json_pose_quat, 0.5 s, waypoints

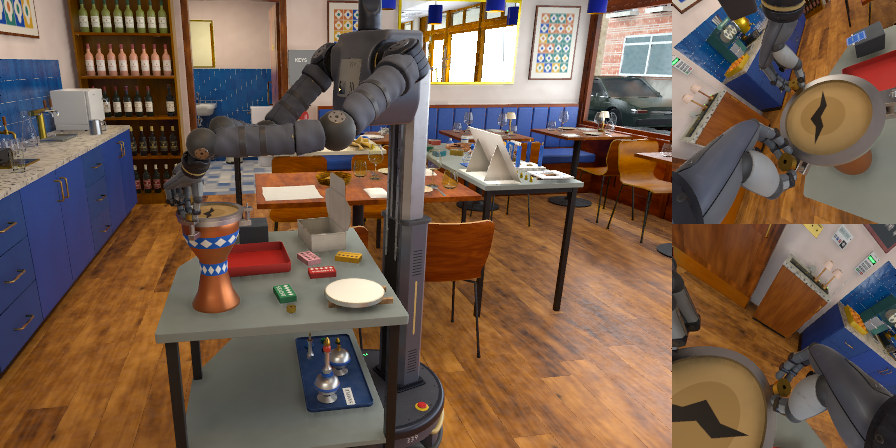R 621 -40 296, 0 1 -100, 90 -44 0, 23, tips 15 28 124, 24 64 125, 6 66 125, -10 40 66, -21 39 59. L 656 133 295, 0 0 -100, -31 95 0, 21, tips 15 -29 124, 24 -65 125, 6 -64 124, -10 -40 65, -21 -39 59. Base. Camera 922 1419 666, -45 -84 -30, -88 47 0
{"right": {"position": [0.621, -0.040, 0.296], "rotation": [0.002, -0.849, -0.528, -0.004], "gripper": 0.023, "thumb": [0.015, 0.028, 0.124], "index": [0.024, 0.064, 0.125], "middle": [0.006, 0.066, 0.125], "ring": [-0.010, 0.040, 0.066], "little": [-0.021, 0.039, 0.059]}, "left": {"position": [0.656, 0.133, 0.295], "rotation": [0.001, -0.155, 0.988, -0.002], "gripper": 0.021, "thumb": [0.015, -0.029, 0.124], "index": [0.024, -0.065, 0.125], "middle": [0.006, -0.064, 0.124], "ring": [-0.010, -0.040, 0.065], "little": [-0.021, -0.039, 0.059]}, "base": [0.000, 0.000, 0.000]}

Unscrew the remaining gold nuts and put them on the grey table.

{"right": {"position": [0.621, -0.042, 0.296], "rotation": [-0.001, -0.589, -0.808, 0.001], "gripper": 0.004, "thumb": [0.016, 0.046, 0.119], "index": [0.022, 0.056, 0.123], "middle": [0.005, 0.057, 0.122], "ring": [-0.010, 0.040, 0.061], "little": [-0.020, 0.039, 0.056]}, "left": {"position": [0.654, 0.132, 0.296], "rotation": [0.003, -0.514, 0.858, 0.002], "gripper": 0.003, "thumb": [0.018, -0.055, 0.114], "index": [0.022, -0.050, 0.121], "middle": [0.005, -0.053, 0.120], "ring": [-0.010, -0.040, 0.060], "little": [-0.021, -0.039, 0.055]}}
